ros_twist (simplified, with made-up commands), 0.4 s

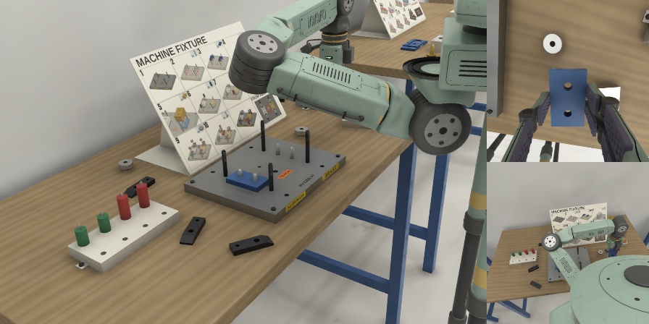R 472 -271 101, 0 -1 -100, -10 -100 1, 48. Base. Camera 241 1002 581, 32 -83 -45, -94 -33 -6

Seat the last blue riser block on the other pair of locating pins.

twist: {linear: {x: 0.081, y: 0.209, z: 0.054}, angular: {x: -0.01, y: 0.01, z: -0.22}}
gripper: {position: 0.040}
cmd_vel: {linear: {x: 0.000, y: 0.000}, angular: {z: 0.000}}
